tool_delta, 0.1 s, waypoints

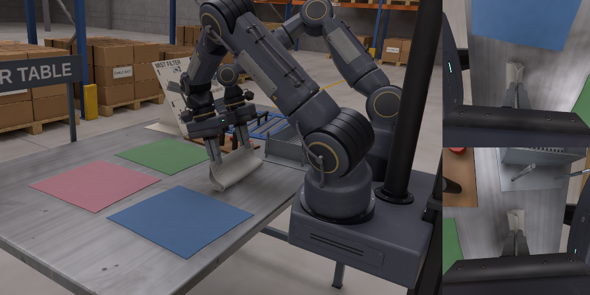R 96 418 1236, 29 94 -18, 80 -35 -49, 4. L 7 419 1091, 30 94 -19, -80 35 49, 4. Base. Camera 491, 2 33 94, 100 -5 0

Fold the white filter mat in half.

R497520486501500500496 L503480486491500500496 B500501500
